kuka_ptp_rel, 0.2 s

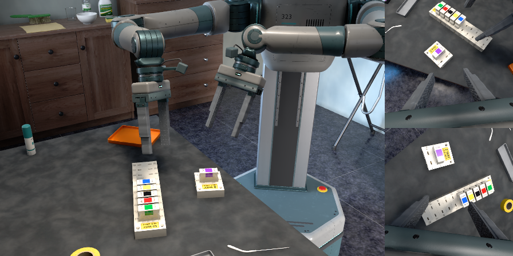R joints 87 57 -81 87 -96 79 -47, 718 -415 117, 29 10 -95, 94 -23 26, 98. L joints 92 -5 -90 87 -114 73 -109, 619 -250 128, 40 -30 -87, -45 -89 10, 72. Torso joints 603. Camera 1624 -192 614, -89 -13 -44, -13 99 -1

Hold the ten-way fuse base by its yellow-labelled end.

R: PTP_REL {A1 -1.09, A2 -6.03, A3 1.59, A4 -11.11, A5 -0.79, A6 -3.43, A7 11.87}
L: PTP_REL {A1 -0.64, A2 -2.67, A3 -2.42, A4 -0.87, A5 -6.74, A6 -3.27, A7 0.41}
